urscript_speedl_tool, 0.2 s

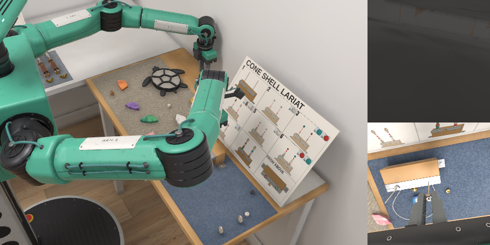R 89 889 858, 0 100 -1, 51 -1 -86, 11. L 94 995 1331, 1 100 0, 51 0 -86, 32. Base. Camera 1025, 1 70 72, 100 -1 0

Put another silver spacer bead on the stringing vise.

speedl(in_tool([0.000, -0.001, 0.019, 0.00, 0.00, 0.00]), a=5) # right
rq_move(254) # right
speedl(in_tool([0.000, 0.000, 0.000, 0.00, 0.00, 0.00]), a=5) # left
rq_move(181) # left
set_base([0.000, 0.000, 0.00])
